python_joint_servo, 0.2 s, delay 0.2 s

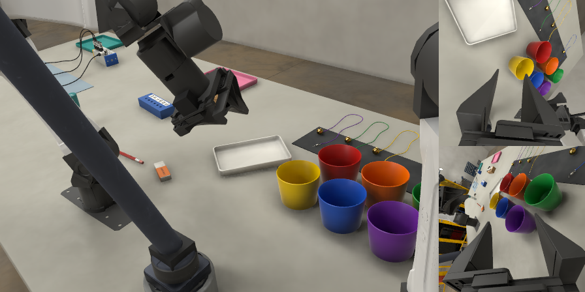R joints -49 -2 150 79 30 81, 252 -264 116, 42 84 -34, 57 -54 -62, 75. L joints 63 -26 126 53 102 -92, 250 100 158, 39 -32 -86, 37 -80 46, 44. Camera -243 -375 500, 59 63 -51, 67 -73 -12
right.servo_j([-0.859, -0.040, 2.615, 1.380, 0.525, 1.407])
right.gripper.move(0.075)
left.servo_j([1.099, -0.461, 2.191, 0.923, 1.778, -1.606])
left.gripper.move(0.044)

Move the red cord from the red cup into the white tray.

left.servo_j([1.031, -0.048, 1.840, 0.952, 1.741, -1.197])
left.gripper.move(0.028)
